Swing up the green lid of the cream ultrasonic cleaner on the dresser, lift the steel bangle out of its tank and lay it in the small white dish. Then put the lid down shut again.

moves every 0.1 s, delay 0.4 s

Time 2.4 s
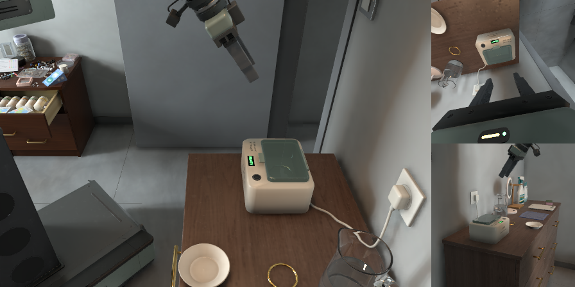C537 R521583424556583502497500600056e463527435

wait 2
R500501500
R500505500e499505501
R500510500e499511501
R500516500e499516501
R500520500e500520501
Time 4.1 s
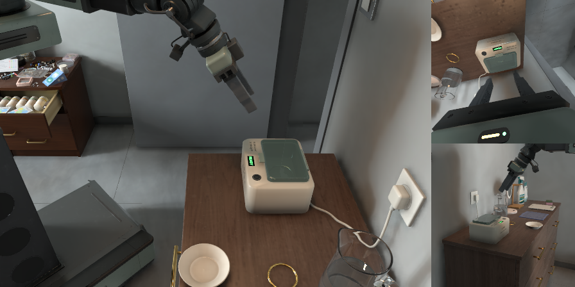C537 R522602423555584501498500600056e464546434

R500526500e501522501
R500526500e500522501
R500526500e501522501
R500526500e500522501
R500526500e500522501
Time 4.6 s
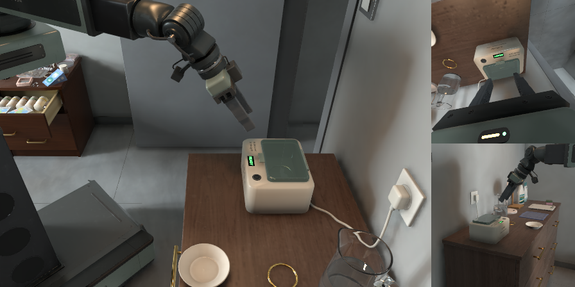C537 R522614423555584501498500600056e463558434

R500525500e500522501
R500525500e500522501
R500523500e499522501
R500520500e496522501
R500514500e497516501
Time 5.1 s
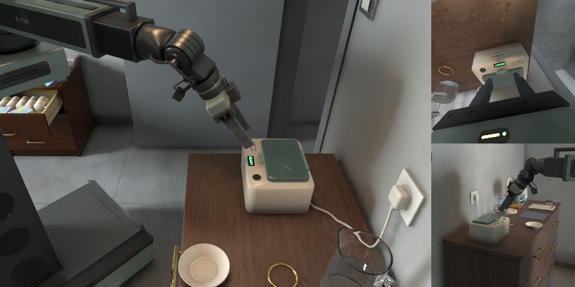C537 R522627423555584501498500600056e463571434

R500507500e498508501
hold
hold
R506499499500501499500
R513498498
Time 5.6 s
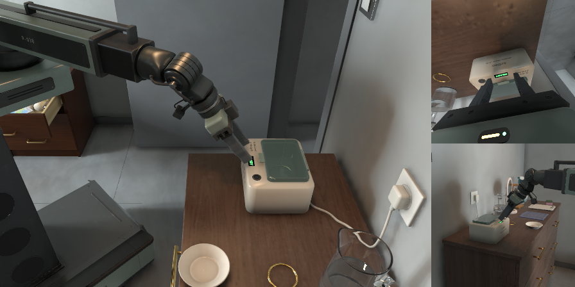C537 R522638423556583501498500600056e462582434

R519501498500501501500
R521504498500501503500
R517506499499500504500
R510506500500500505500
R505505500500500504500
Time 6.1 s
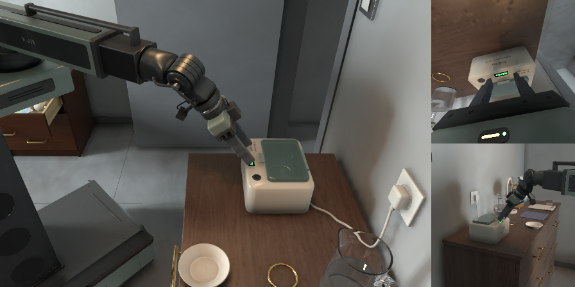C537 R525638422557582501499500600056e467583434

hold
R501501500500500501500
R500501500500500500475
hold
hold
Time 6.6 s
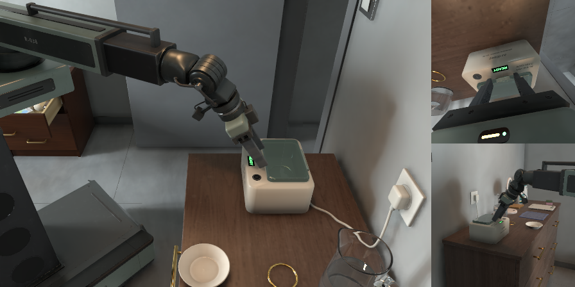C537 R532640422551586500499500600056e476583433

hold
hold
hold
hold
hold
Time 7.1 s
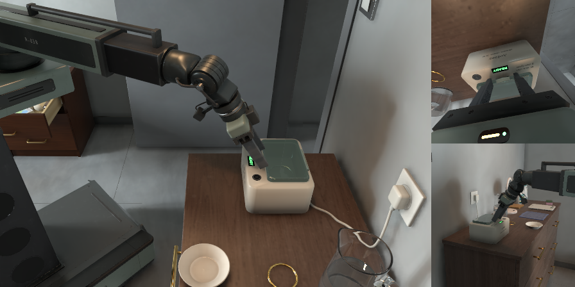C537 R532641422551586500499500600056e476583433

R501497500500500499493
R501495500500500497504
R501491500500500493500
R502488500500500490500
R503485500501500489500
R504482500501501488500
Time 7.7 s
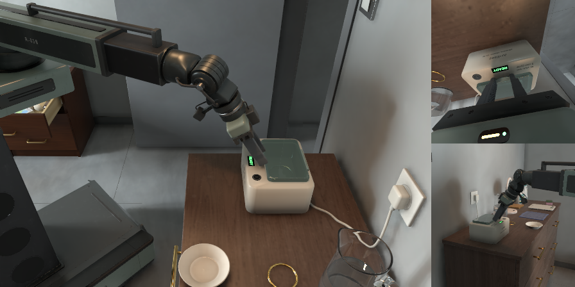C537 R532640422551586500499500600036e476583433

R506480500500501487500
R508478500500500486500
R512477500500500486500
R515476500500500486500
R518476500500500487500
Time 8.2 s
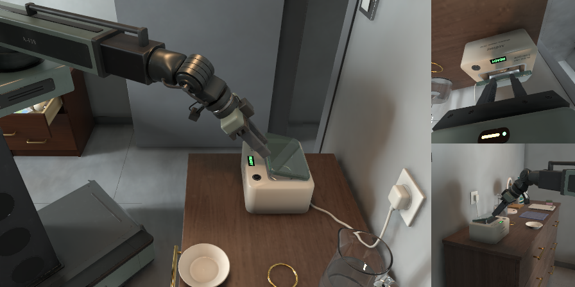C537 R534633422566575501499500600036e469582434

R521477500500500488500
R524479500500501489500
R526481500501500491500
R528485500500500492500
R529488500500501494500
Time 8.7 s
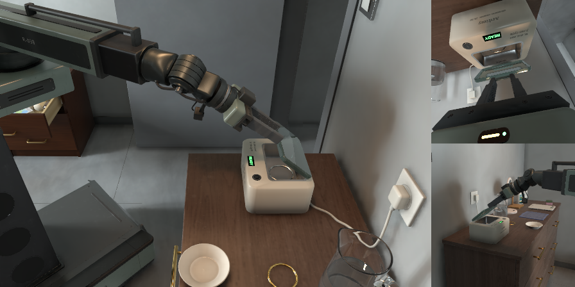C537 R541621422582558501499500600036e465582434

R528492500500500496500
R526496500
R523498500
R520500499
R515501499500500500500
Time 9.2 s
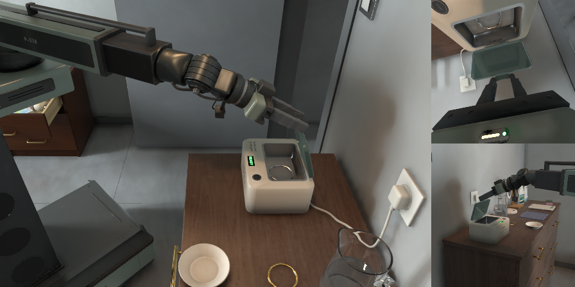C537 R555614422589546501499500600036e473582434

R511501499500500500520
R506501499
R502500499
hold
hold
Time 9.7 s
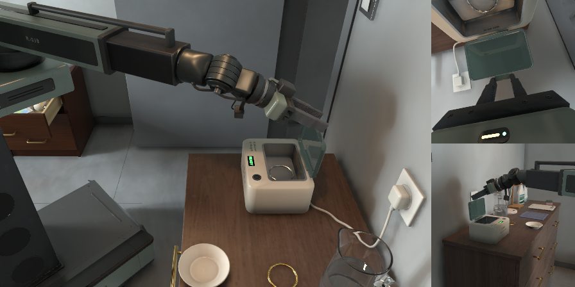C537 R565614422589546501499500600036e483582433

hold
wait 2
R498497500500500499500
R494494500500500498500
R486493500500500497500
R478496499500500499493
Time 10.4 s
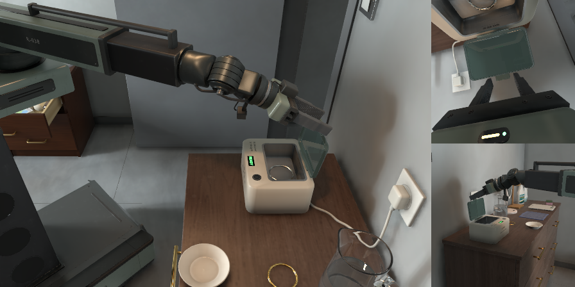C537 R566614422589546501499500600056e485583433

R470509496500500505500
R467524492500500512470
R473533489500500517500
R481536488500500519500
R489536489500500520500
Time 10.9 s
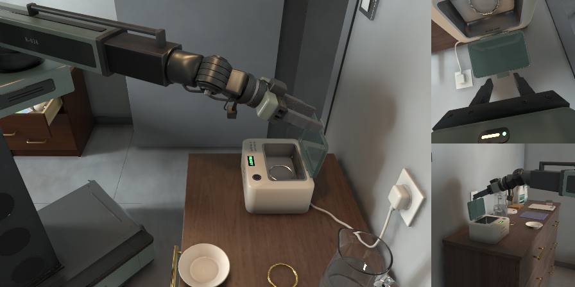C537 R559612422590544501499500600056e478583433

R494534490500500520500
R498531493500500520500
R499527496500500518500
R500520499499500515500
R500515500499500512500
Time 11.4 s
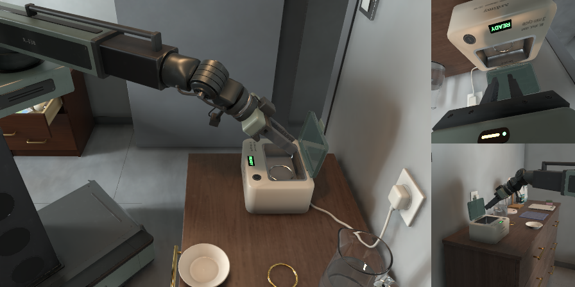C537 R548631415570571501499500600026e479583427

R500510500500500509500
R500505499500500506500
R500502500
hold
R500500500
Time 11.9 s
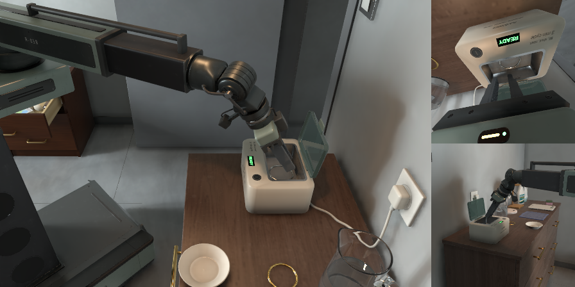C537 R548641414550586501499500600026e492583426

hold
R500500500
R500505500e500505500
R500513500e500513500
R500521500e501520500
R500524500e501522500
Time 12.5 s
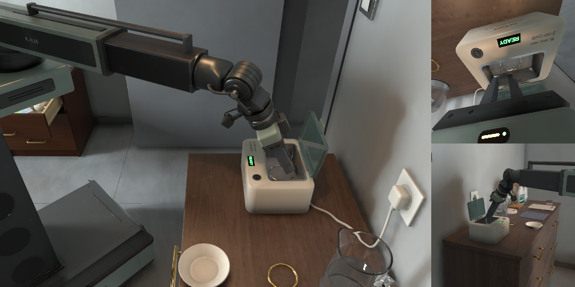C537 R548641414548588501499500600026e493583426

R500522500e500523500
R500516500e499517500
R500507500e500508500
hold
hold
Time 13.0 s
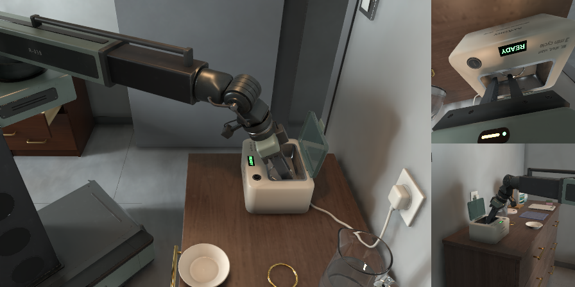C537 R548650414548588501499500600026e493590426

hold
hold
R500500500500500500474
hold
hold
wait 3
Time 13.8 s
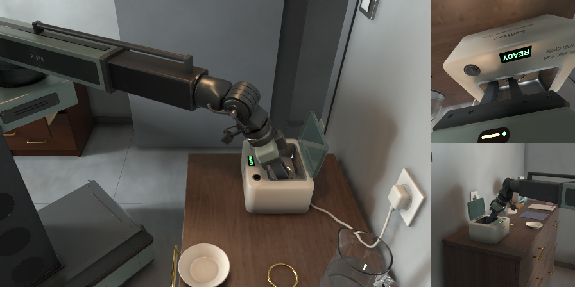C537 R548653414548588501499500600026e493594426

hold
hold
R500498500
R500492500e500492500
R500483500e499484500
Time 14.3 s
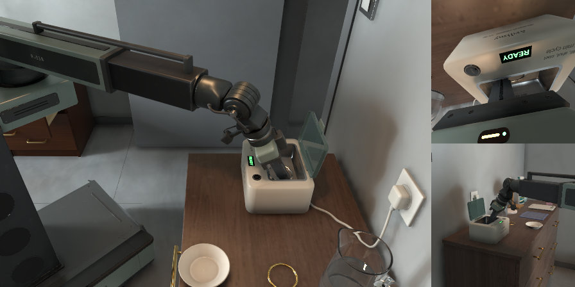C537 R548653414548588501499500600004e493594426

R500475500e498479500
R500472500e496477500
R500472500e497478500
R500475500e500478500
R500482500e503480500
hold
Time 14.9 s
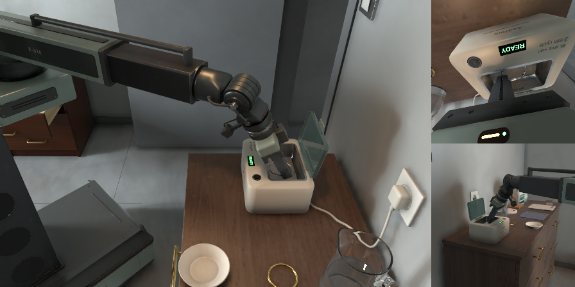C537 R548647414549587501499500600004e493588426

hold
hold
hold
R499499499
R497499494
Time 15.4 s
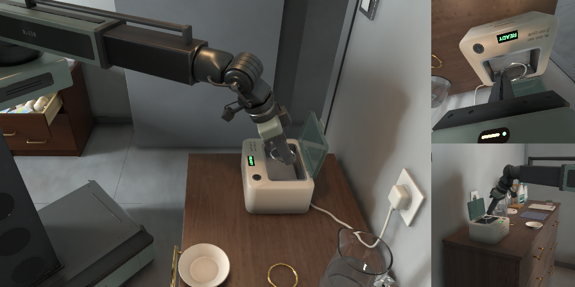C537 R548637414548588501499500600004e493578426

R492499486500502500500
R485499473500504499500
R478498461500505499500
R473498455500506499500
R471498454499507499500
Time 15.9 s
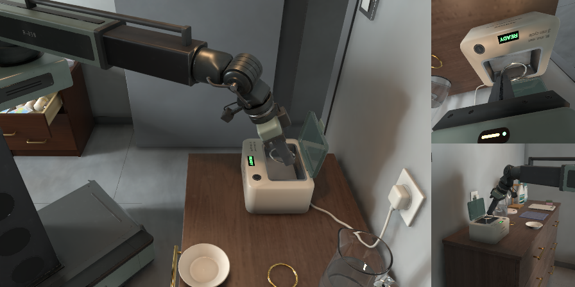C537 R547637413548587501499500600004e493578425

R469498455499507499500
R468498455499507499500
R466498456500507499500
R465498457499507499500
R464498458499507499500
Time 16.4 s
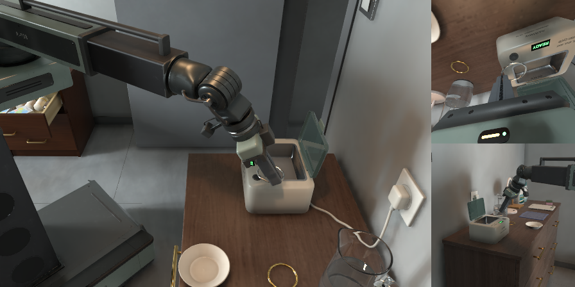C537 R535636393550586496509500600004e481578411

R463498460499507499500
R463498463500507499500
R464498466500506499500
R469499472499505499500
R476499478499505500500
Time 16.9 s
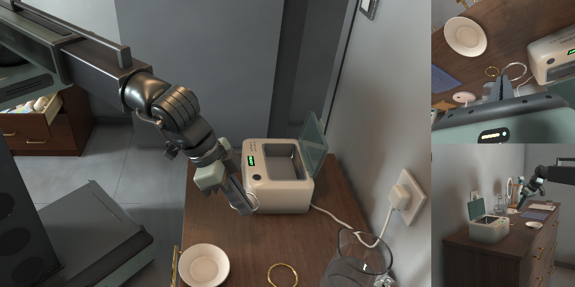C537 R516635370552585489521500598004e464578395

R484500486
R490500492500502500500
R496499496
R499499499
R500500500
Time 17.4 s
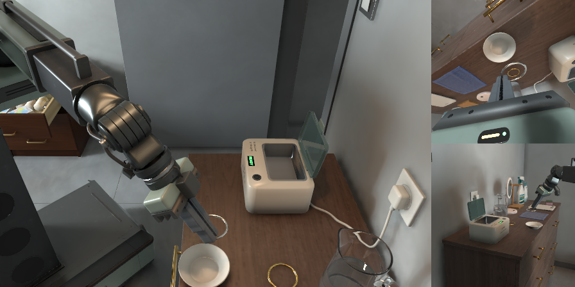C537 R499634353552584483531500595004e448578384

hold
hold
R500504500e500504500
R500511500e500512500
R500520500e501518499
R500526500e503522499
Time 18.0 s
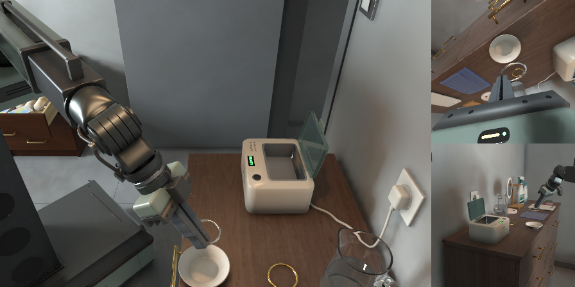C537 R496634351552584482533500594004e446578383

R500529500e504523498
R500528500e503522499
R500526500e501522499
R500525500e500522500
R500526500e501522500
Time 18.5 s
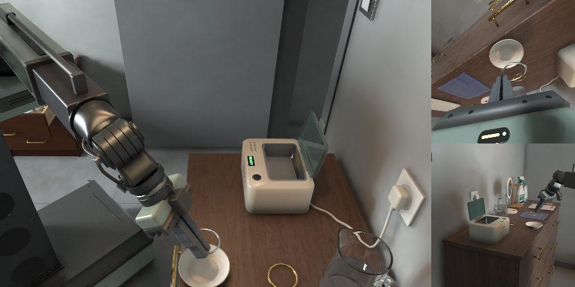C537 R496643351551584482533500594004e447585383

R500523500e499522501
R500516501e497519502
R500507500
R500501500
hold
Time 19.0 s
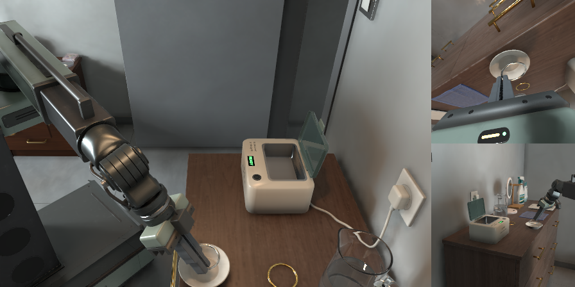C537 R496656351550585482533500594004e447598382

hold
hold
R500502500500500501500
R501505500501500503500
R501507500502500505500
R501507501502500506500
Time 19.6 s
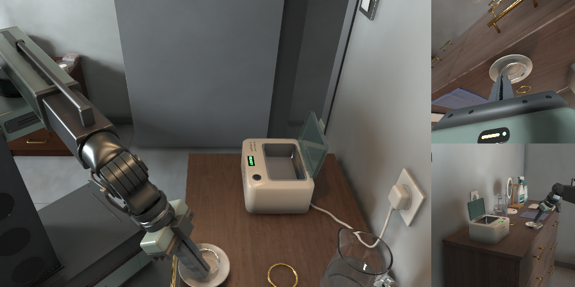C537 R496659351552584482533500594004e446603383

R500505501502500505500
R501503501501500503510
R500502501500500502509
R500501501500500501500
hold
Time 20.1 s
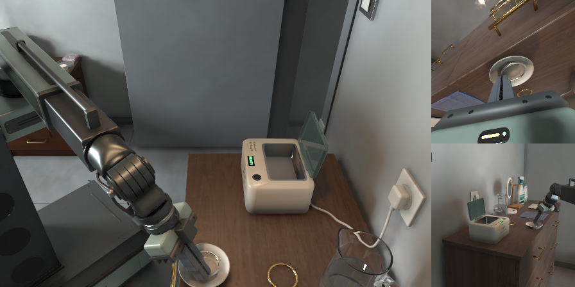C537 R496661351546587484533500594004e450603381

hold
hold
hold
hold
R500498499
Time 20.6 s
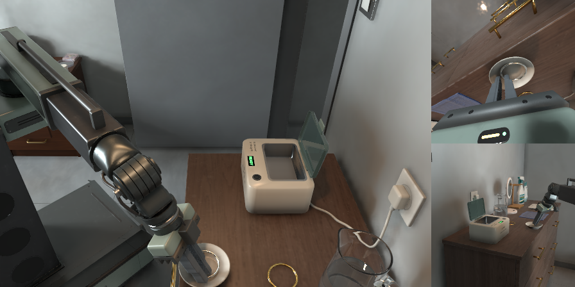C537 R497662351543589485533500594012e452603381

R500492499e500492499
R500483500e500484500
R500476501e498479501
R500472500e497477501
R500471500e496478501
R500472500e498478501
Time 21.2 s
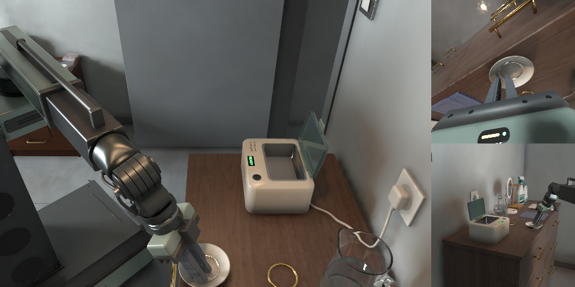C537 R496660351543589485533500594013e452599381

R501475500e500478500
R501480500e504478498
R500488501e503486499
hold
hold
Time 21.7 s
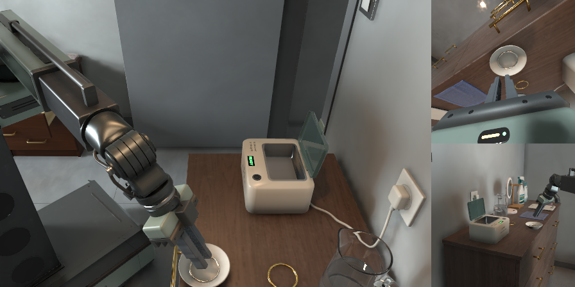C537 R496647351545588484533500594013e451586381

hold
hold
R507498504500499498540
R515496510500498497540
R526493519499497494540
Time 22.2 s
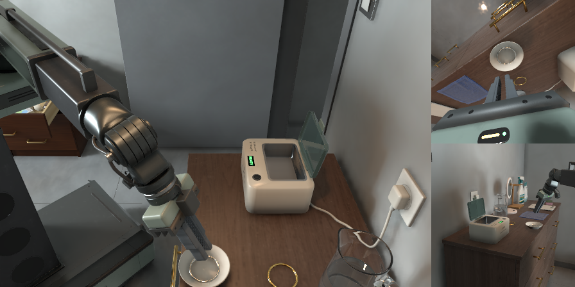C537 R496643351543589485533500594013e452583381

R535490527499496492540
R541488533498495490523
R543486536498495490500
R542484538499494489500
R540483538499494489500
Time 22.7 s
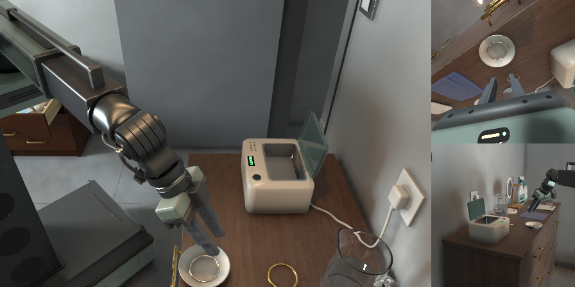C537 R505640357550586486530499595048e454583384

R538483539498494489500
R538482541498494489500
R536481542499494488500
R534480542499494488500
R533479543499494488500
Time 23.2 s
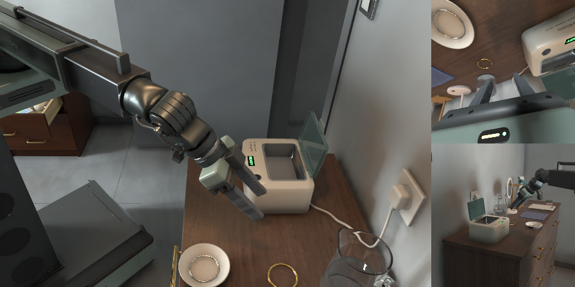C537 R529632379567573489518498598056e465583403

R531479544499494488500
R528478545498494489500
R526478544498495489500
R521481538499495490500
R516484531500496492500
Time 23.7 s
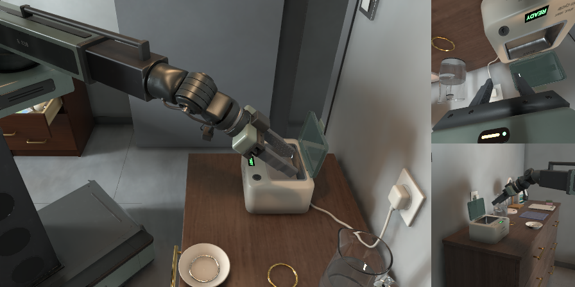C537 R546623400580560495508498600056e471583416

R510488521500497494500
R506493513500498496500
R503496505
hold
hold
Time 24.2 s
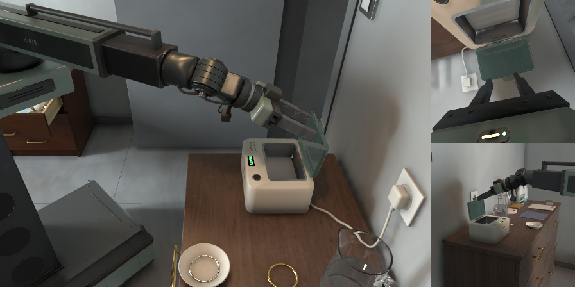C537 R558614420589546500500499600056e476583431

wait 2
R505501500499500500500
R511501501
R514502501500499501500
R514502501500499501500
R511502501
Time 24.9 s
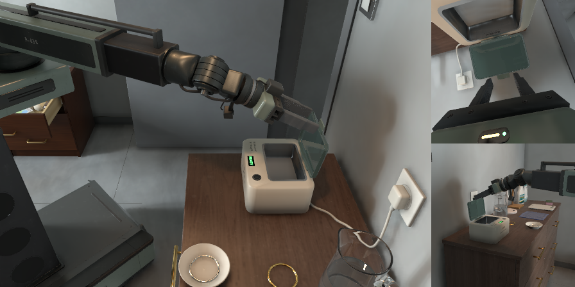C537 R559612422590544501499499600056e477583433

R507501501
hold
hold
R500500500500500500476
hold
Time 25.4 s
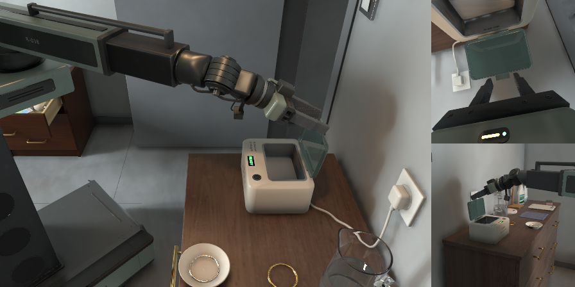C537 R565613422589545502498500600056e484583433

hold
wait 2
R500500500500500500494
hold
hold
R497500500500501500500
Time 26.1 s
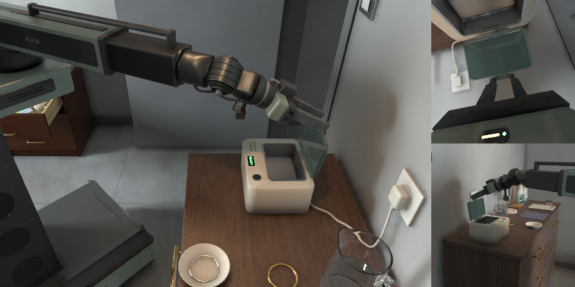C537 R566613422589545502498500600035e484583432

R493499500
R487499500500501499500
R483499499
R479500499
R476502499500500501500
R473506499500500503500
R472509499500500504500
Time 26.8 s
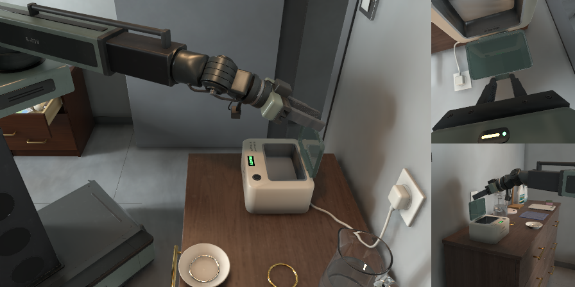C537 R562613422590544501499500600036e481583433

R472513499500500506500
R474516500500500507500
R476519500500500509500
R478521500500500511500
R482522500500500513500
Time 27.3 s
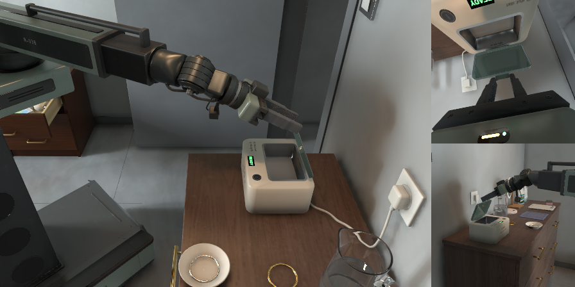C537 R549615422588548501498500600036e469583433

R485523500500500513500
R488523500500500513500
R490523500500500513500
R493521500500500513500
R496518500500500512520
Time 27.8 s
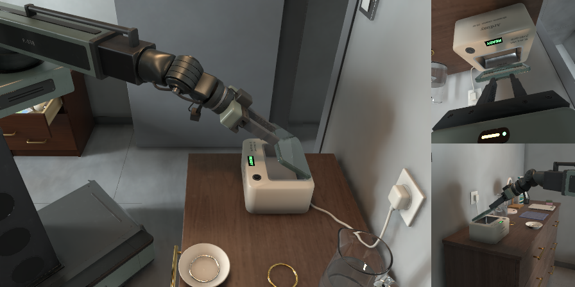C537 R537625422578563501499500600036e463583434

R498515500500500510500
R499512500500500509500
R500510500500500508500
R500508500500500506500
R500507501500500506500
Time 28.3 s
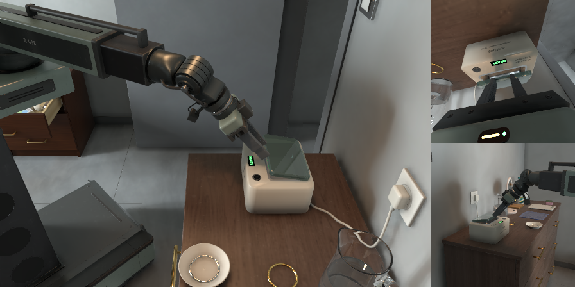C537 R532636422561579501499500600036e470583433

R500507500500500507500
R500505500
R501503500
hold
hold
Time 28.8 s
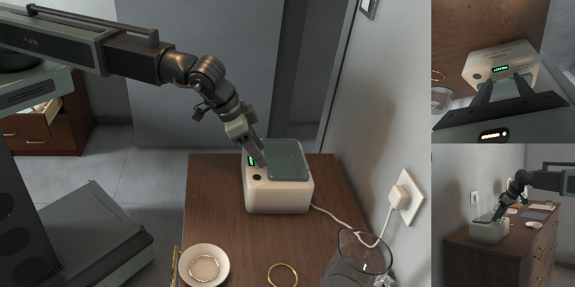C537 R532640422552586500499500600056e475583433

R501500500
R501495500e502494500
R501486500e502486500
R501478500e500480500
R500472500e497477501
R500472500e496477501
R500471500e496478501
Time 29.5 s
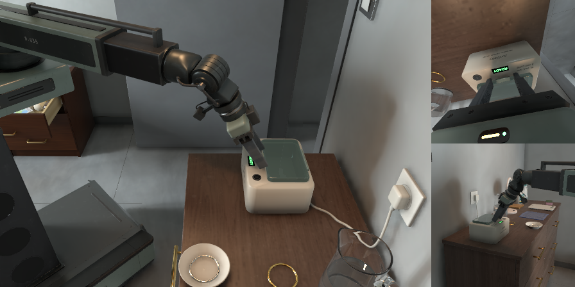C537 R532640422549587500499500600056e477582433

R500473500e498478501
R500474500e500478501
R500474500e500478501
R500474500e500478501
R500478500e502478501
